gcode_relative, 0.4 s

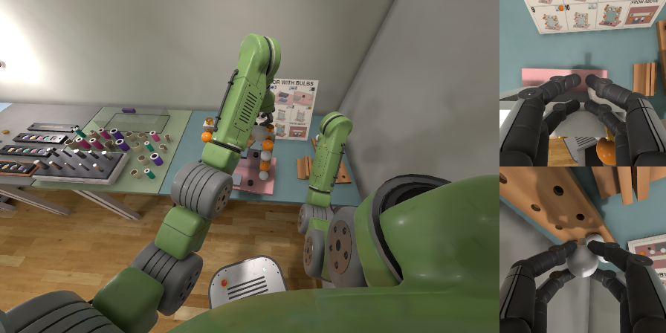R 501 -507 897, 32 -45 -83, 72 69 -9, 11, tips 19 -14 145, 18 13 145, -18 14 145, -18 -15 145. L 566 -189 1069, 31 -15 -94, -43 -90 0, 4, tips 19 10 146, 18 -10 146, -18 -11 146, -18 10 146. Base. Camera 105 -24 1469, 55 -15 -82, -27 -96 0

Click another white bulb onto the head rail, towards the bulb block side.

T1 G91 G1 X-27.7 Y96.2 Z30.8 A-18.6 B-0.7 C9.5 S0.0
T2 G91 G1 X0.0 Y0.3 Z0.2 A0.0 B0.0 C0.0 S4.6
T2 M100 (middle) 0.0 0.3 1.0
